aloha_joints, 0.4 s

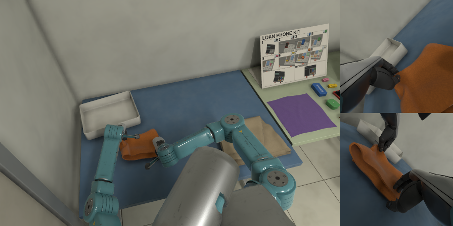R joints 89 24 -93 108 28 -95 101, 566 -86 825, 17 -5 -98, 95 -27 18, 38, tips 15 20 124, 21 73 125, 4 73 125. L joints 78 2 -49 55 33 -70 20, 704 24 847, 0 0 -100, -95 33 0, 1, tips 20 -57 116, 22 -77 129, 4 -70 126. Torso joints 203. Base. Camera -5 146 1781, 59 -32 -75, -53 -85 -6
[1.367, 0.029, -0.851, 0.968, 0.582, -1.215, 0.352, 0.01, 0.020, -0.057, 0.116, 0.022, -0.077, 0.129, 0.004, -0.070, 0.126, 1.545, 0.417, -1.628, 1.887, 0.492, -1.659, 1.761, 0.39, 0.015, 0.020, 0.124, 0.021, 0.073, 0.125, 0.004, 0.073, 0.125, 0.203, 0.000, 0.000, 0.000]

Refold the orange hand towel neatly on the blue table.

[1.367, 0.028, -0.851, 0.965, 0.582, -1.214, 0.351, 0.00, 0.020, -0.061, 0.113, 0.022, -0.073, 0.129, 0.004, -0.066, 0.125, 1.534, 0.414, -1.644, 1.882, 0.460, -1.658, 1.770, 0.40, 0.015, 0.020, 0.125, 0.021, 0.074, 0.125, 0.004, 0.073, 0.125, 0.203, 0.000, 0.000, 0.000]
